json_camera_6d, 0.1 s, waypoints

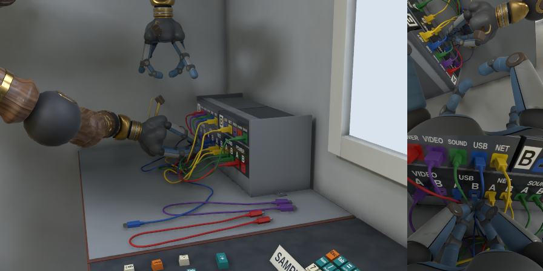R -25 29 1336, 93 22 29, 2 76 -64, 0, tips 0 -7 180, 9 3 183, 0 13 179, -14 -1 179. L -117 -181 1338, 2 97 23, -78 16 -61, 24, tips 0 22 163, 146 0 158, 0 -22 163, -145 0 158. Base. Camera 1209, -3 -97 -23
{"right": {"position": [-0.025, 0.029, 1.336], "rotation": [0.369, -0.604, -0.706, 0.021, 0.765, -0.644], "gripper": 0.000, "thumb": [0.000, -0.007, 0.180], "index": [0.009, 0.003, 0.183], "middle": [0.000, 0.013, 0.179], "ring": [-0.014, -0.001, 0.179]}, "left": {"position": [-0.117, -0.181, 1.338], "rotation": [0.626, 0.165, -0.762, -0.779, 0.163, -0.605], "gripper": 0.024, "thumb": [0.000, 0.022, 0.163], "index": [0.146, 0.000, 0.158], "middle": [0.000, -0.022, 0.163], "ring": [-0.145, 0.000, 0.158]}, "base": [0.000, 0.000, 0.000]}

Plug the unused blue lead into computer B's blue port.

{"right": {"position": [-0.014, 0.029, 1.339], "rotation": [0.371, -0.603, -0.706, 0.022, 0.766, -0.643], "gripper": 0.001, "thumb": [0.000, 0.007, 0.172], "index": [-0.014, 0.000, 0.171], "middle": [0.000, -0.004, 0.170], "ring": [0.002, 0.000, 0.170]}, "left": {"position": [-0.117, -0.181, 1.337], "rotation": [0.626, 0.166, -0.762, -0.779, 0.163, -0.605], "gripper": 0.025, "thumb": [0.000, 0.022, 0.163], "index": [0.146, 0.000, 0.158], "middle": [0.000, -0.022, 0.163], "ring": [-0.145, 0.000, 0.159]}, "base": [0.000, 0.000, 0.000]}
